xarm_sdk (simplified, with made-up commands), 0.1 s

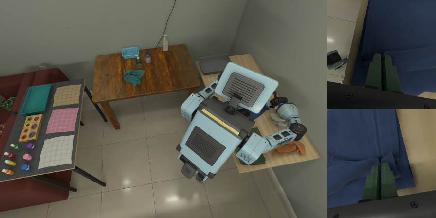R 677 -151 862, 31 39 -87, 79 -61 1, 4. L 335 10 897, 28 38 -88, 79 -61 -1, 4. Base. Camera -611 -129 2207, 38 40 -83, 68 -73 -4
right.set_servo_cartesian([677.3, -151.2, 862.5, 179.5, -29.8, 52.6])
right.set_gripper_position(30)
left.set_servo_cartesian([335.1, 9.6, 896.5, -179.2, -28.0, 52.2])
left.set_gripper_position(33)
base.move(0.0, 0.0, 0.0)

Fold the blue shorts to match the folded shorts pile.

right.set_servo_cartesian([675.0, -154.8, 858.1, 179.1, -33.3, 52.8])
right.set_gripper_position(41)
left.set_servo_cartesian([328.4, 1.0, 882.4, -177.7, -29.5, 51.5])
left.set_gripper_position(0)
